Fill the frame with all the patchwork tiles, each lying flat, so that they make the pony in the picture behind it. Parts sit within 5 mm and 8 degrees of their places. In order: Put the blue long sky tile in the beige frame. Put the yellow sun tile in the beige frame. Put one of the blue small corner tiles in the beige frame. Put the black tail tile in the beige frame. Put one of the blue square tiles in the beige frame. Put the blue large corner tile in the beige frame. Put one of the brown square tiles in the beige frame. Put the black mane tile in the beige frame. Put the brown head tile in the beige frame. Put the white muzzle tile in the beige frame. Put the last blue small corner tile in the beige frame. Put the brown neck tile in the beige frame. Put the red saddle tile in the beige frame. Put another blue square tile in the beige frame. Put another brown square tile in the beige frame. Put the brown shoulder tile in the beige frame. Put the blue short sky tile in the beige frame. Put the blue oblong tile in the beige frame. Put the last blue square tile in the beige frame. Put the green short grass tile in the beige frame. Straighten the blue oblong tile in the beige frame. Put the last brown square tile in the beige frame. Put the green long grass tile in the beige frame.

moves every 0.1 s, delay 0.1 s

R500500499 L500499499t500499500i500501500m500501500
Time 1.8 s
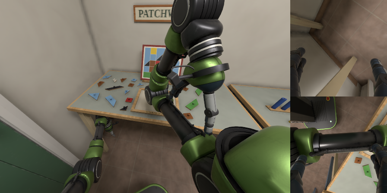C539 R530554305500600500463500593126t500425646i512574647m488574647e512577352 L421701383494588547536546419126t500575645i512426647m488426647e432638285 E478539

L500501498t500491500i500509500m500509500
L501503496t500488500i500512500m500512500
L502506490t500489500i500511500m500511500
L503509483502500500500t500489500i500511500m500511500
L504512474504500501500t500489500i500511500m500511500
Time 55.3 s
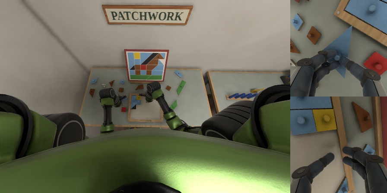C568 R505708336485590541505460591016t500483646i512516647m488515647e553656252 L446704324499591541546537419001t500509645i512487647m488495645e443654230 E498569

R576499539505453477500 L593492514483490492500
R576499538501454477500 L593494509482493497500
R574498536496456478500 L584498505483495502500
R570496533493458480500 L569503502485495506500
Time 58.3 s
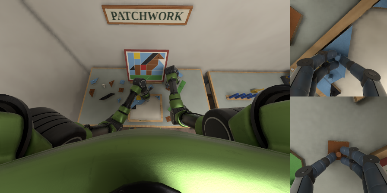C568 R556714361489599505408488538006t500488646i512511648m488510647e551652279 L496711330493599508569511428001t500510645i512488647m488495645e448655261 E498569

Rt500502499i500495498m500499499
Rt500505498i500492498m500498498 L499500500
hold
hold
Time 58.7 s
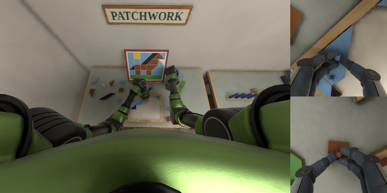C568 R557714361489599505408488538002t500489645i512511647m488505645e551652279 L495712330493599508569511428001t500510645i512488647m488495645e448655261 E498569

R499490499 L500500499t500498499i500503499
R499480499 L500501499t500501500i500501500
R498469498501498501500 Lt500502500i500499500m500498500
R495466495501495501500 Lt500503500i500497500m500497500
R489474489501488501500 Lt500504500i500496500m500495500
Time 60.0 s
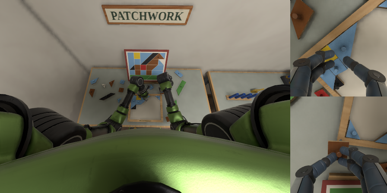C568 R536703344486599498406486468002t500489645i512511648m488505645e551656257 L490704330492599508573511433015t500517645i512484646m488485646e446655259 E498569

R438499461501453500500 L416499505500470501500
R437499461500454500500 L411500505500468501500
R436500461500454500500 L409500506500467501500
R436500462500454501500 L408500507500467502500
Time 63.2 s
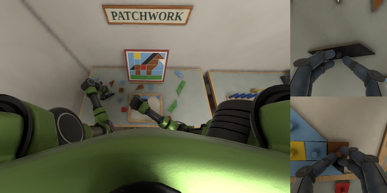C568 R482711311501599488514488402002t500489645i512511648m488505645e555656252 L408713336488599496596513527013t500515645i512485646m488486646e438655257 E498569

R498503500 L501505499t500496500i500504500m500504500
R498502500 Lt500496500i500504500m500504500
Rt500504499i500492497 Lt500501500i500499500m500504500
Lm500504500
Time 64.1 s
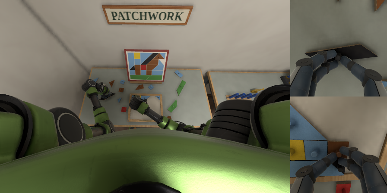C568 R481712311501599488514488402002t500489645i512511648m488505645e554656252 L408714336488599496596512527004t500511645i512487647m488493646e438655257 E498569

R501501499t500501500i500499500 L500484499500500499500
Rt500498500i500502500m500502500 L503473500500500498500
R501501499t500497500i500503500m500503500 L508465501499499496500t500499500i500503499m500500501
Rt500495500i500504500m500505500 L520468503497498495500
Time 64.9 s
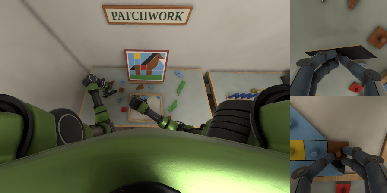C568 R481712311502599488514488402015t500482645i512516647m488513645e555656252 L422702339495599491595508531003t500511645i512488647m488494646e439655258 E498569

R511476498500504500500t500501500m500502501 L588499500496493500500
R527478497500510500500t500502500 L591499498496493500500
R546484496500517500500 L591499497496493501500t500497499i500505498m500501499
R565490495500523500500t500501500 L591499496497493501500t500496499m500502499
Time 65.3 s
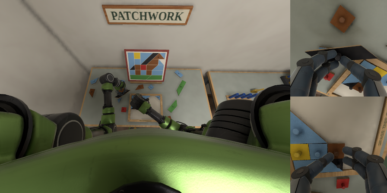C568 R486704311500599488508488401016t500482645i512516647m488515646e556656251 L451702339495599486592510538002t500511645i512488647m488494646e442656255 E498569

R579494493500528500500 L592499494497494501500i500506498
R587495492500531500500 L592500487498496501500
R590495491500532499500 L592500478498498502500
R590495491500532499500 L585502472501499503500
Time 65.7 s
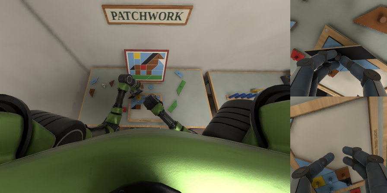C568 R512702309496599488476487404016t500483645i512516647m488515646e568653238 L481702336494598481589514543001t500510645i512488647m488496645e444656257 E498569

R590495491500532499500 L573504470504501503500
R589496491500532499500 L552510474508501502500
R588496491500532498500 L531514482510501501500
R579496491500529498500 L514516490509501500500
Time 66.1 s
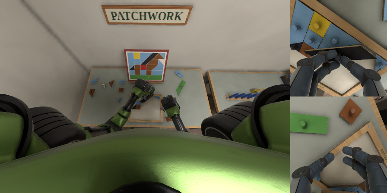C568 R542701307491599490443486419016t500483645i512516647m488515646e567648219 L504704328489598486589516544001t500510645i512488647m488496645e446655257 E498569

R566496493500524498500 L505514495507500500500i500505498
R547498495500517498500 L501511498504500500500t500498499m500499500
R528499497500510498500
R513500499
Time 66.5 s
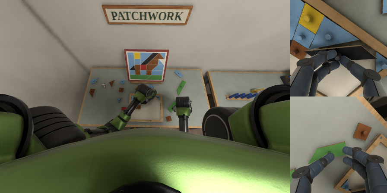C568 R563700305490599492423487437016t500483645i512516647m488515646e551646212 L507709326489599494589513544001t500510645i512488647m488496645e445656254 E498569

R505500500500502499500 Li500504499
hold
hold
hold
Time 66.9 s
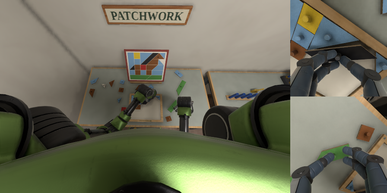C568 R565700304490599492421487440016t500483645i512516647m488515646e548646212 L506709326489599494589513544002t500510645i512488647m488495645e445656253 E498569

hold
hold
L499500499
R499499500
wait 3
L499500500501498500500
L499501500501495500500
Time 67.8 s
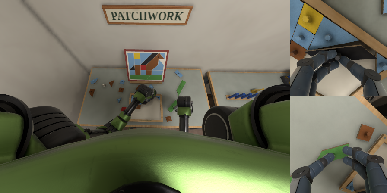C568 R565700305490599492421488440016t500483645i512516647m488515646e548646213 L506709326489599494589513544002t500510645i512488647m488495645e445656253 E498569

L500502500501495500500
L500502499501496501500
L500504499
L499505500
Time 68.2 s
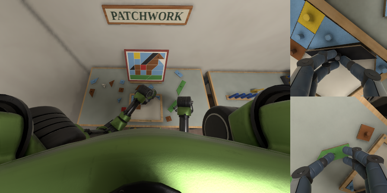C568 R565700305490599492421488440016t500483645i512516647m488515646e548646213 L506710326489599494586513549002t500510645i512488647m488495645e444656253 E498569

L499506501
L498505502
L499503502
hold
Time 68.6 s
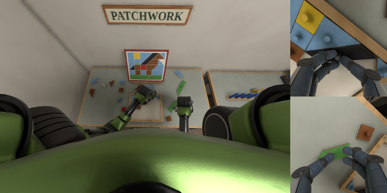C568 R565700305490599492421488440016t500483645i512516647m488515646e548646213 L506712327488599494586513549002t500510645i512488647m488495645e445656253 E498569

hold
hold
L500501499t500498499
Lt500499500i500501500
Lt500501500i500499500m500499500
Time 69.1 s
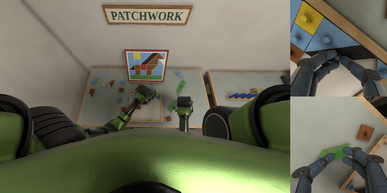C568 R565700305490599492421488440016t500483645i512516647m488515646e548646213 L506712327488599495586513549002t500511645i512488647m488495645e445656253 E498569

L499501500t500502500i500498500m500497500
L499500500t500504500i500497500m500496500
L499498500t500505500i500496500m500495500
L499491499t500507501m500493501
L499485500i500499499m500493501
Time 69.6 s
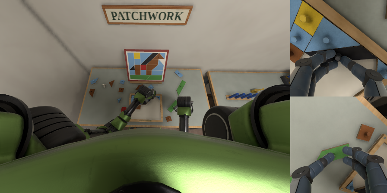C568 R565700305490599492421488440016t500483645i512516647m488515646e548646213 L506712327488599495586513549008t500513645i512484648m488492645e445656253 E498569

L496478501500499500500t500502500i500501499
L490476504500498500500
L477481511500496500500t500499500
L463490518500493500500
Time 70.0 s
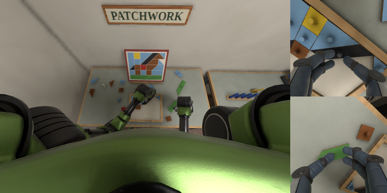C568 R565700305490599492421488440016t500483645i512516647m488515646e548646213 L505706328489599495586513550016t500518645i512484647m488485646e445656253 E498569

R499500499 L447496526500490500500m500499500
L435499532499488500500
L427499536500487500500
L424500538500486500500
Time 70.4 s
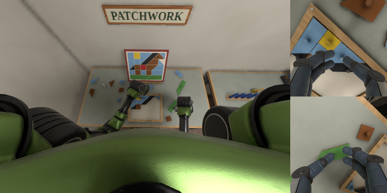C568 R565700305490599492421488440016t500483645i512516647m488515646e548646213 L489704336490599493580512558016t500517646i512484647m488484646e443656252 E498569

L423500538500486500500
L422500539500486501500
L422499539500486501500
L422499539501486501500
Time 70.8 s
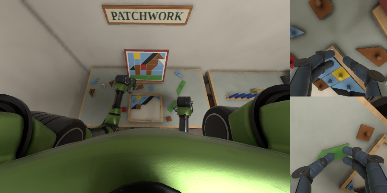C568 R565700305490599492421488440016t500483645i512516647m488515646e549646212 L467704347492599491571512569016t500517646i512484647m488484646e443656257 E498569

L422499539501486501500
L422500539501486501500
L426499537500486501500
L431499534500487501500
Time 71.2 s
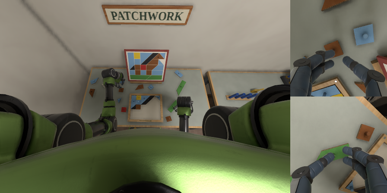C568 R565700305490599492421488440016t500483645i512516647m488515646e549646212 L438704362494599490557512581016t500517646i512484647m488484646e440654268 E498569

L444501528500490501500
L458503521501493501500
L474506512501495501500
L487507506
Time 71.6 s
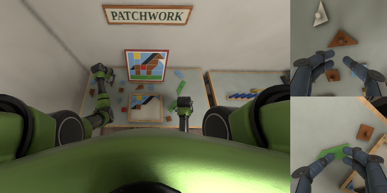C568 R565700304490599492421488440016t500483645i512516647m488515646e549646212 L418705372495599489546512588016t500517646i512484647m488484646e435651279 E498569

L495507502
L499506500
L500504499
hold
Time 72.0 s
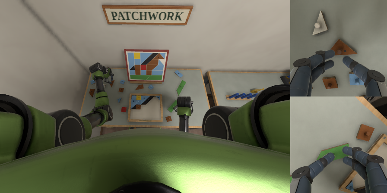C568 R565700304490599492421488440016t500483645i512516647m488515646e549646212 L414707374495599489544512589016t500517646i512484647m488484646e433650281 E498569

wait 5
L501499499
hold
hold
L500505499
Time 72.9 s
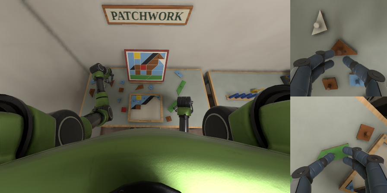C568 R565700304490599492421488440016t500483645i512516647m488515646e549646212 L414708374495599489544512589016t500517646i512484647m488484646e433650281 E498569

L500510499
L500515499
L500515499t500496500i500504500m500503500
L500513499t500495500i500505500m500504500
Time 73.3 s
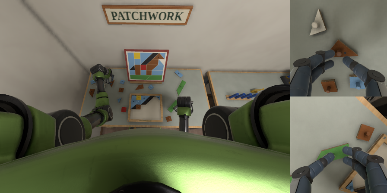C568 R565700304490599492421488440016t500483645i512516647m488515646e549646212 L414710374495599489544512589016t500517646i512484647m488484646e433650281 E498569

L500509499t500495500i500505500m500504500
L501505499t500495500i500505500m500504500
Lt500499500i500501500m500504500
L501501499t500501500m500504501
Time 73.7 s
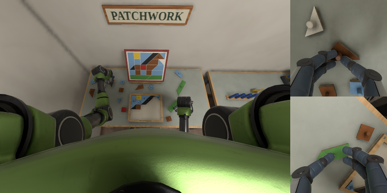C568 R565700304490599492421488440016t500483645i512516647m488515646e549646212 L414714374495599489544512589006t500512646i512488647m488488646e433650281 E498569

Lm500505500
L500501499m500505500
Lt500497499i500504499m500501499
Lt500495498i500506498m500502498
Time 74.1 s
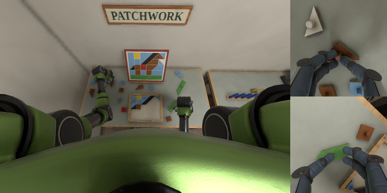C568 R565700305490599492421488440016t500483645i512516647m488515646e549646212 L414714374494599489544512589004t500512645i512488647m488493647e433650281 E498569

hold
L500495499
L500485498
L502473498500501500500
L506465497500502500500
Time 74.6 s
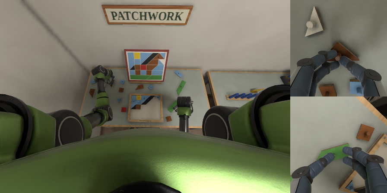C568 R565700304490599492421488440016t500483645i512516647m488515646e549646212 L414713374495599489544512589001t500510645i512488647m488495645e433650281 E498569

L515468493500505500500
L528479488500510500500
L544490481500516500500
L559496475500521500500
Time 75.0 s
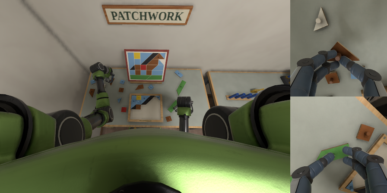C568 R565700304490599492421488440016t500483645i512516647m488515646e549646212 L419703372494599490549512587001t500510645i512488647m488495645e435651279 E498569

L571498470500525500500
L578499467500527499500
L581500465499529499500
L582500464499529499500
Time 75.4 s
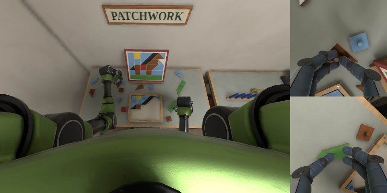C568 R565700304490599492421488440016t500483645i512516647m488515646e549646212 L440702363491599492570512571000t500509644i512489647m488495645e440654270 E498569

L583500464499530499500
L583500464500530499500
L583499464500530499500
L582499464500530499500
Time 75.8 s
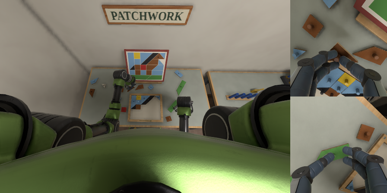C568 R565700305490599492421488440016t500483645i512516647m488515646e549646212 L468702352489599495590513543000t500509644i512489647m488495645e444655262 E498569

L582499464499530499500
L582500465499529499500
L579500467499528499500
L573500469500526499500
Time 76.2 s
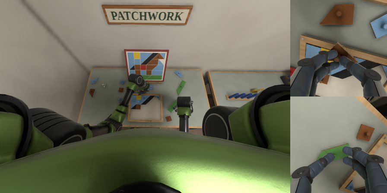C568 R565700305490599492421488440016t500483645i512516647m488515646e549646213 L495702340487599499599513509000t500509644i512489647m488495645e448655262 E498569

L562501474500522499500
L547504479500517499500
L532508487500512499500
L517513492
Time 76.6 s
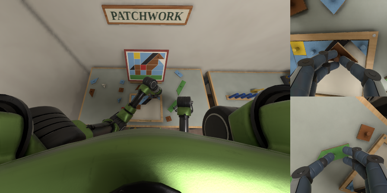C568 R565700305490599492421488440016t500483645i512516647m488515646e548646212 L515702332487599502598513485000t500509644i512489647m488495645e454654265 E498569

L508515496t500499500m500501500
L502514498i500504499
L500510499
Li500503499
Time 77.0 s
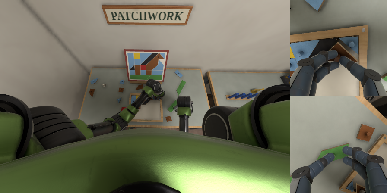C568 R565700305490599492421488440016t500483645i512516647m488515646e548646212 L522707329488599503596513477000t500510645i512489647m488496645e456653266 E498569

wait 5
L499500499
hold
hold
L500500500500497499500
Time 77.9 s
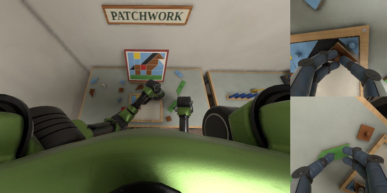C568 R565700305490599492421488440016t500483645i512516647m488515646e548646212 L522709329488599503597512477000t500510645i512490647m488496645e455654266 E498569

L500501501501493499500
L500501501501493499500
L500502501501494499500
L500504500
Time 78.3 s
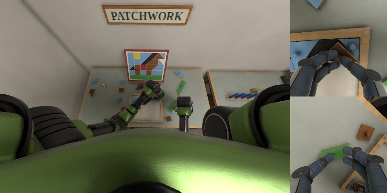C568 R565700305490599492421488440016t500483645i512516647m488515646e548646212 L522709329489599503598512482000t500510645i512490647m488496645e455654265 E498569

L500506500
L500506501
L501504502
hold
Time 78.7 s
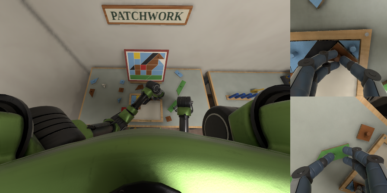C568 R565700305490599492421488440016t500483645i512516647m488515646e548646212 L522711330489599503598511485000t500510645i512490647m488496645e455654265 E498569

L500501501
hold
hold
hold
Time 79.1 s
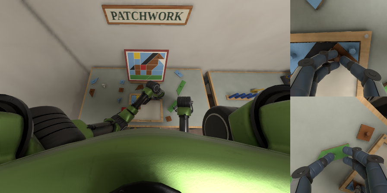C568 R565700305490599492421488440016t500483645i512516647m488515646e548646212 L522712330489599503598511485000t500510645i512490647m488496645e455654265 E498569

L499501499i500502499
Lt500499500i500501500
Lt500501500i500499500m500499500
Lt500503500i500498500m500497500
